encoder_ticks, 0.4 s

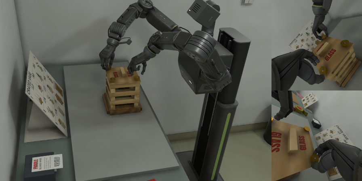R joints 130 42 -123 106 108 -43 16, 526 -104 1052, 0 1 -100, 73 68 0, 18, tips 10 24 104, 20 55 105, 4 54 104, -8 36 47, -18 35 43. L joints 143 27 -113 128 91 -62 87, 405 20 1079, 0 0 -100, -98 22 0, 36, tips 13 -15 104, 20 -63 105, 5 -63 106, -9 -33 55, -18 -33 50. Torso joints 665. Base. Camera 770 1274 1788, -24 -82 -53, -97 25 5
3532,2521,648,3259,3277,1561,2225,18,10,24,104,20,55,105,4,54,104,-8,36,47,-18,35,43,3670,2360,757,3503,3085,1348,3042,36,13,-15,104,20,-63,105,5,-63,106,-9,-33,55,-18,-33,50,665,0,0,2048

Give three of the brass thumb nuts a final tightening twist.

3551,2508,629,3271,3243,1567,2299,3,23,48,94,17,41,100,4,44,100,-8,35,48,-18,35,43,3670,2361,757,3503,3084,1348,3042,36,13,-15,104,20,-64,105,5,-63,106,-9,-33,55,-17,-33,50,665,0,0,2048
